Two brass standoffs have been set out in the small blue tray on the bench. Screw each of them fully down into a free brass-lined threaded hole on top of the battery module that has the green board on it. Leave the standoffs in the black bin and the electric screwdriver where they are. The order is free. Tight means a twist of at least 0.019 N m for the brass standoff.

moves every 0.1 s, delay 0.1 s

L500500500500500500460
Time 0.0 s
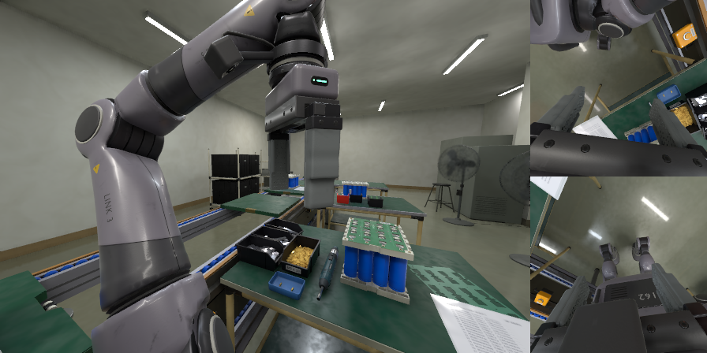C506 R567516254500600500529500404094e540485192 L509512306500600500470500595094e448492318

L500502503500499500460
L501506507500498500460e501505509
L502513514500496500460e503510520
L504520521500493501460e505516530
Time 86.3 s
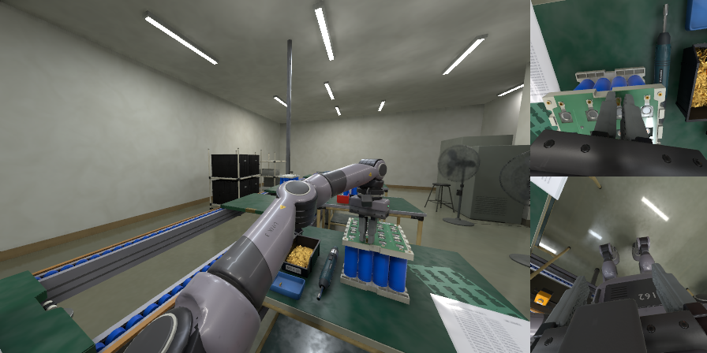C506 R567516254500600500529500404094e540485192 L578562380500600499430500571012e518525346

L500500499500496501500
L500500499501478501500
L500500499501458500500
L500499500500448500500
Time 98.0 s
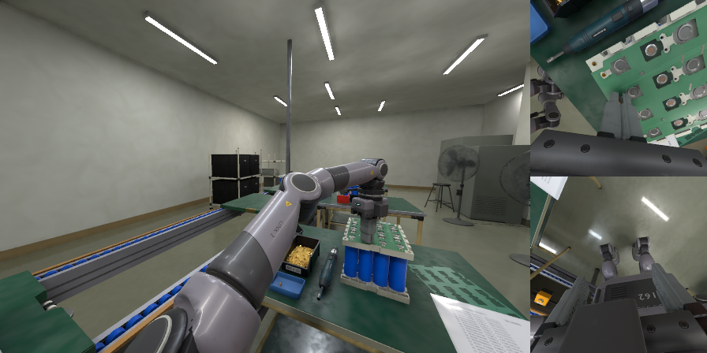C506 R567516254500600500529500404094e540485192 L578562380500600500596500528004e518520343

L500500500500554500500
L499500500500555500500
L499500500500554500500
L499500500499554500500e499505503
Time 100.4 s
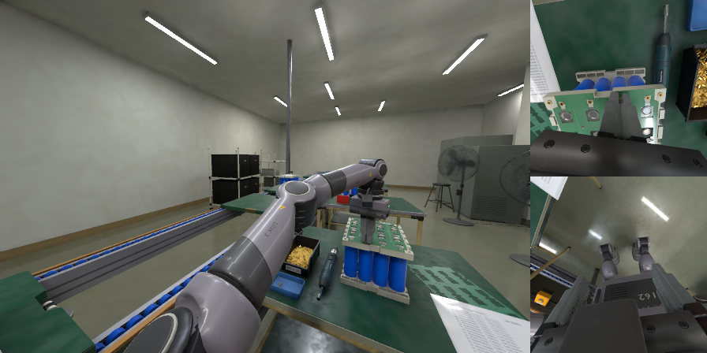C506 R567516254500600500529500404094e540485192 L578562380500600499430500571004e517525346

L499500500500500500508
hold
L499500500500499501500
hold
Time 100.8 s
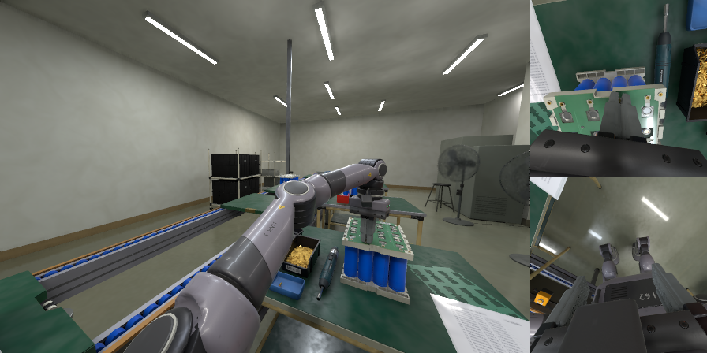C506 R567516254500600500529500404094e540485192 L578562380500600499430500571009e517525346

hold
L501500500501488500500
L501500500501466500500
L500500500500451500500
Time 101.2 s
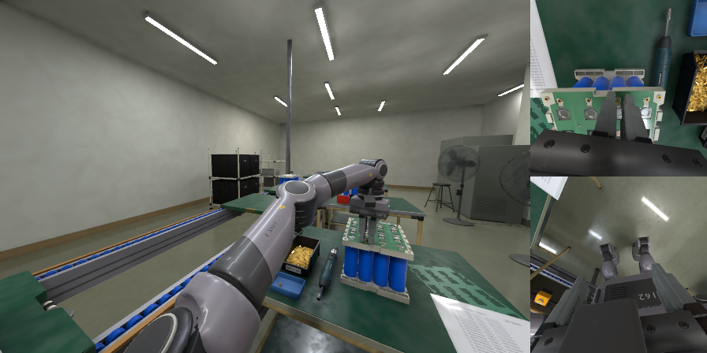C506 R567516254500600500529500404094e540485192 L578562380499600500421499561012e517525346

L500500500500447500500
L500499500501446500500
L501499500501445500500
L500500500500446500500
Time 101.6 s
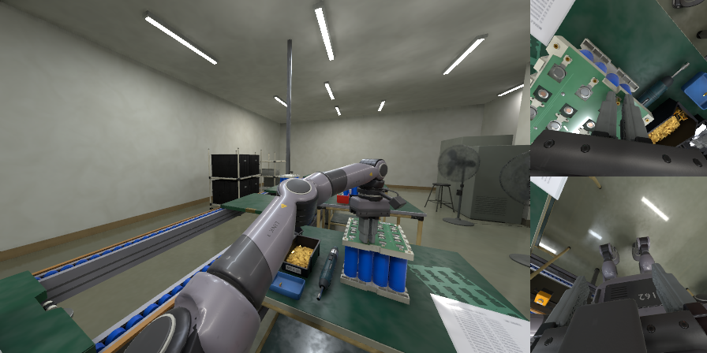C506 R567516254500600500529500404094e540485192 L578562380499600500400499496012e518523345

L500501500500446500500e500501501
L500500500500446500500
L500500500500446500500
L500500500501446500500
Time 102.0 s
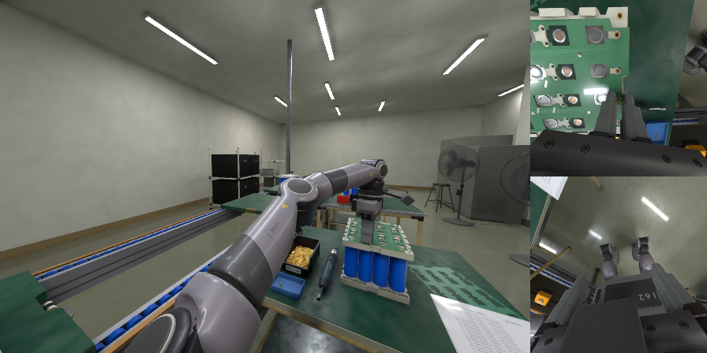C506 R567516254500600500529500404094e540485192 L578562380499600500434499425012e518523345

L500500500501446500500
L500500500501446500500
L500499500500446500500e501501500
L500500500500446500500
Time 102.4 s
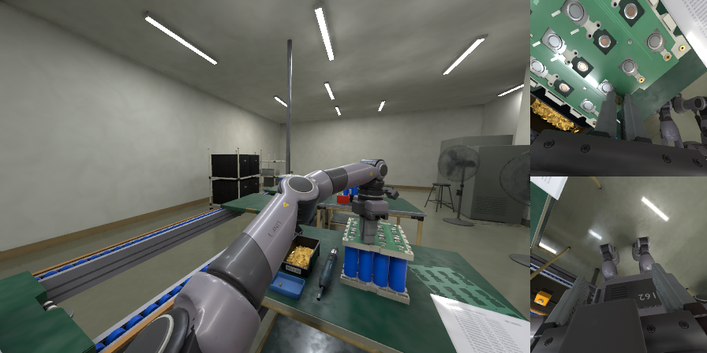C506 R567516254500600500529500404094e540485192 L578562380499600500518500402012e518522344

L500501500500446500500
L500499500501446500500
L500499500501446500500
L500500500500446500500
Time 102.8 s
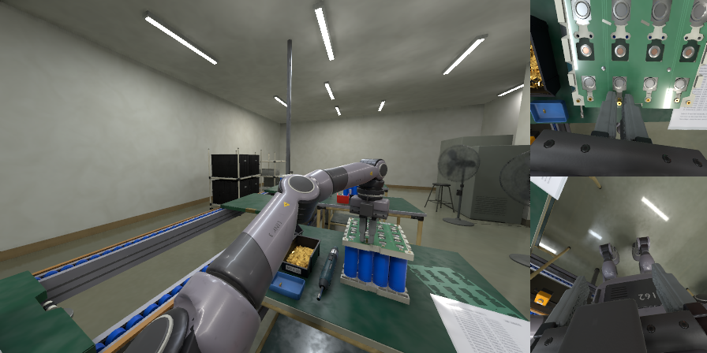C506 R567516254500600500529500404094e540485192 L578562380499600500583501444012e518521344

L500500500500446500500
L500500500500446500500e501500500
L500500500500445500500
L500501500500445500500
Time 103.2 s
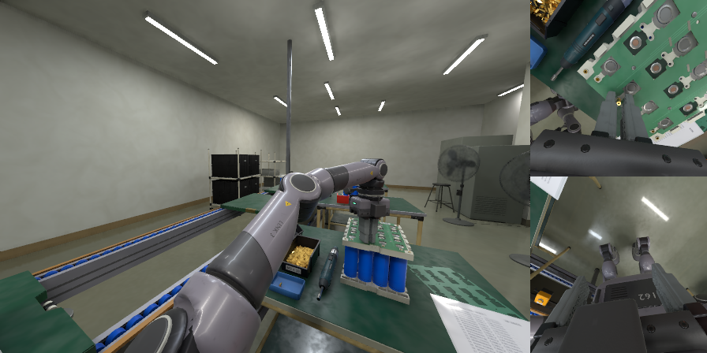C506 R567516254500600500529500404094e540485192 L578562380500600500599500511012e518520344

L500500500501446500500
L500500500500446501500
L500500500500446501500
L500500500500458500500e500500500
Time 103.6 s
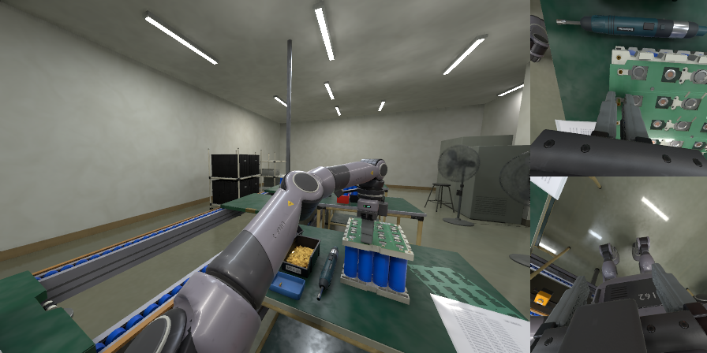C506 R567516254500600500529500404094e540485192 L578562380499600500552501586012e518519343

L500499500500479500500
L500500500
hold
hold
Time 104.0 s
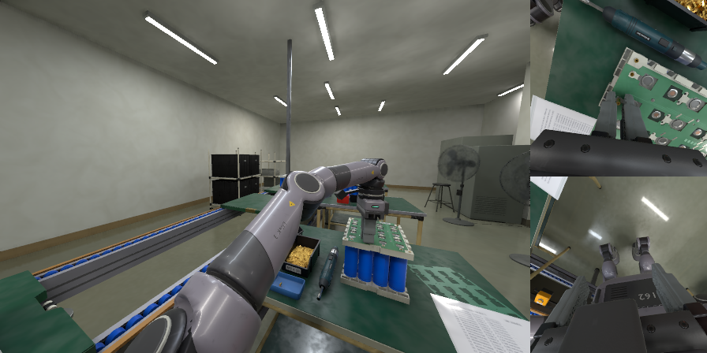C506 R567516254500600500529500404094e540485192 L578562380499600500525501597012e519520342

L499500500500500500488
hold
hold
hold
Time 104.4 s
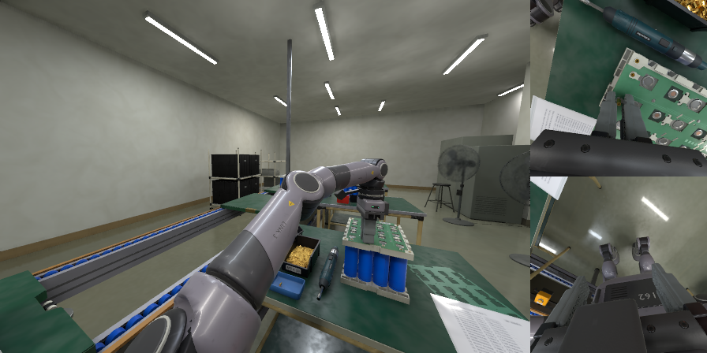C506 R567516254500600500529500404094e540485192 L578562380499600500525501597004e519519342

hold
hold
L500500500500512500500
L500500500500534500500
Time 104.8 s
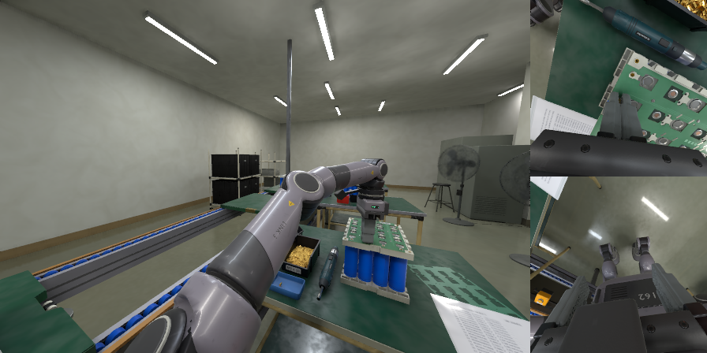C506 R567516254500600500529500404094e540485192 L578562380499600500527501596004e519519342

L500500500500549500500
L500500500500553500500
L500500500499554500500
L500500500499554500500
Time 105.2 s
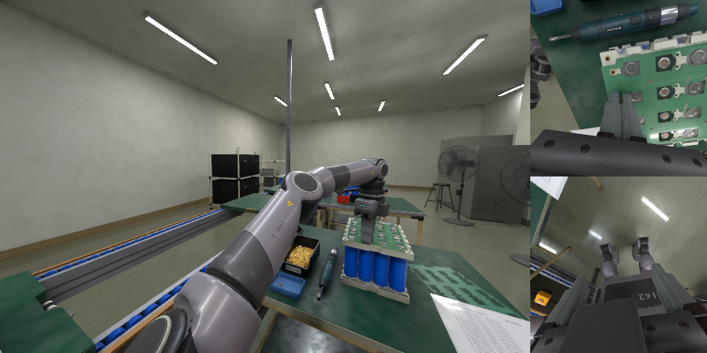C506 R567516254500600500529500404094e540485192 L578562380499600500583501556004e518520343

L500500500499554500500e498505503
L500500500500555499500
L500500500499555500500
L499500500499554500500
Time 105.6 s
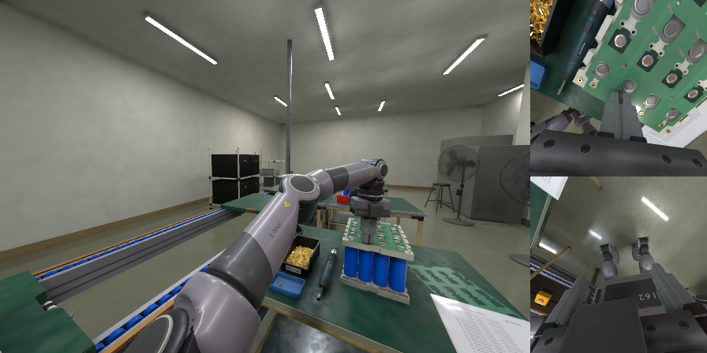C506 R567516254500600500529500404094e540485191 L578562380500600500598500478004e518521344

L499500500500554500500
L499500500500554500500
L499500500499554500500
L499500500499554500500
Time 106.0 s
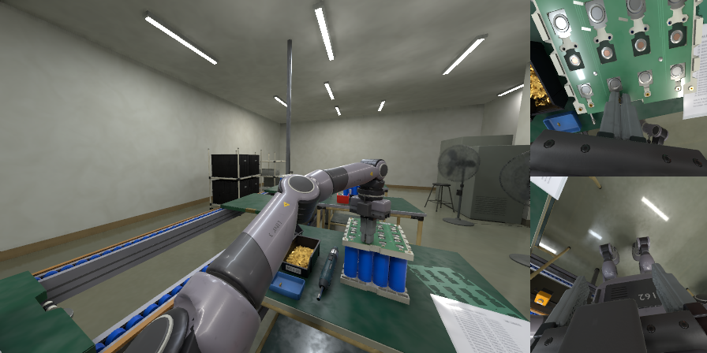C506 R567516254500600500529500404094e540485191 L578562380500600500552500415004e518521344

L499500500500554500500e500504503
L499500500500554501500
L499500500500554501500
L499500500500554500500
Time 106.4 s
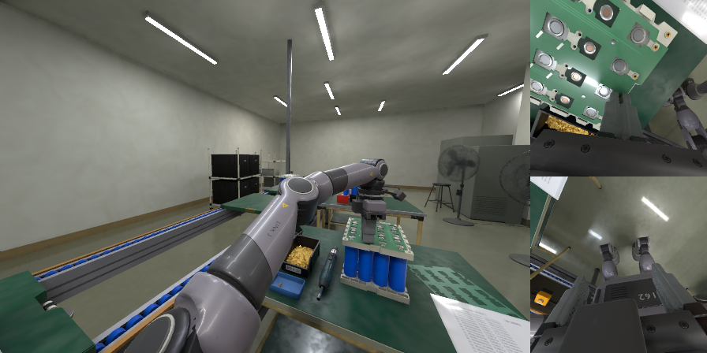C506 R567516254500600500529500404094e540485192 L578562380499600500475500403004e518523345

L499500500499554500500
L499500501499554500500
L499500501500554500500
L499500501500554500500e500504502
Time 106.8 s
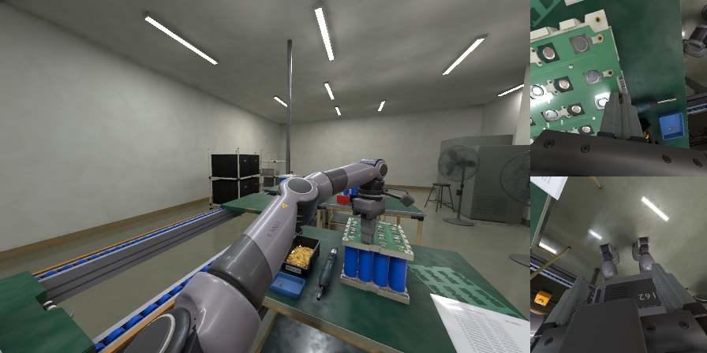C506 R567516254500600500529500404094e540485192 L578562380500600499418499443004e518523345

L499500501500554500500
L499500501500554500500
L499500501500554500500
L499500501500554500500
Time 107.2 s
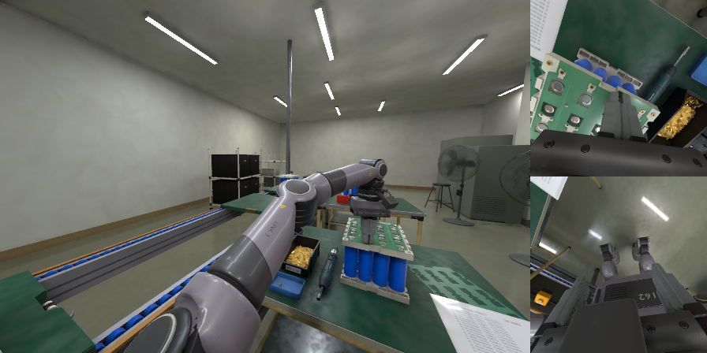C506 R567516254500600500529500404094e540485192 L578562380500600500404500529004e517524346

L499500501500543500500
L500500501500521500500
hold
L500500501501500500500
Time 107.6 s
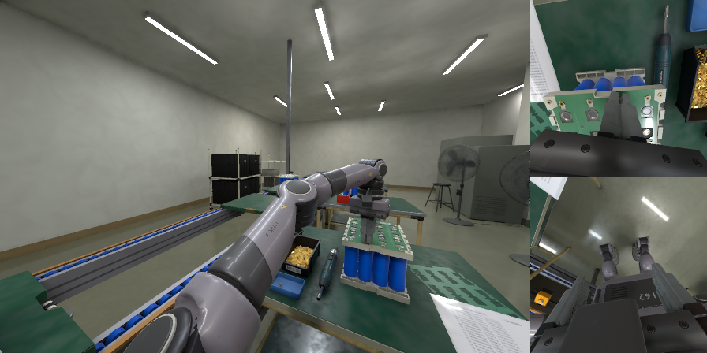C506 R567516254500600500529500404094e540485192 L578562380500600499429500571004e518524346

hold
hold
L500500501500500500510
L500500501500500500508
hold
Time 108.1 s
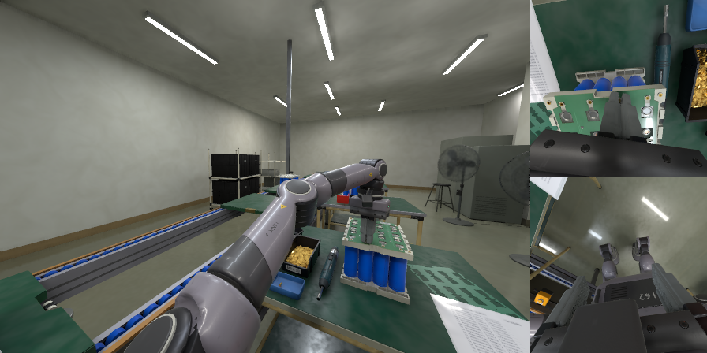C506 R567516254500600500529500404094e540485192 L578562380500600499430500571004e518524346

hold
hold
L500500500
L500499499501488500500
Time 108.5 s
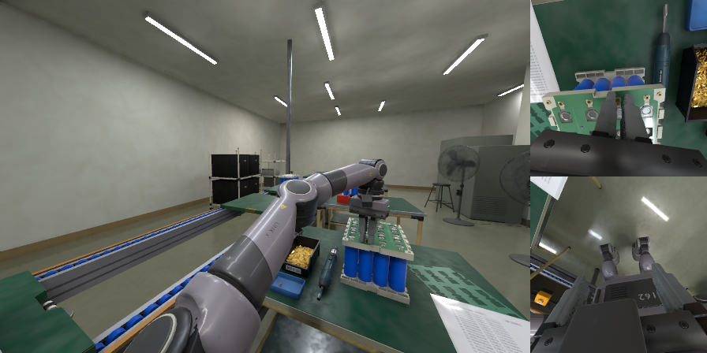C506 R567516254500600500529500404094e540485192 L578562380499600499430500571012e518524345

L500499500501466500500e500502502
L500500500500451500500
L500501500500447500500
L500500500500446500500
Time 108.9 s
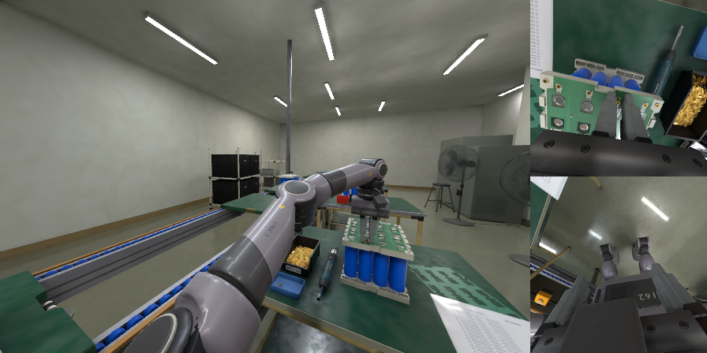C506 R567516254500600500529500404094e540485192 L578562380500600500411500545012e517525346

L501499499500446500500
L501500500500446500500
L500500500501446500500
L499500500501446500500
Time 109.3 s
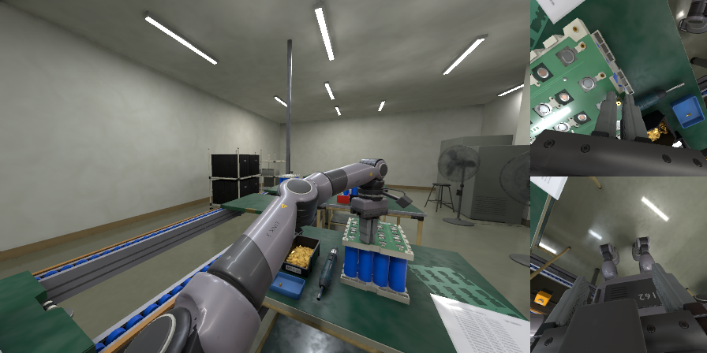C506 R567516254500600500529500404094e540485192 L578562380500600500406499467012e518523345

L500500500500445500500e501501500
L501500500500445500500
L500500500500446500500
L500500500500446500500
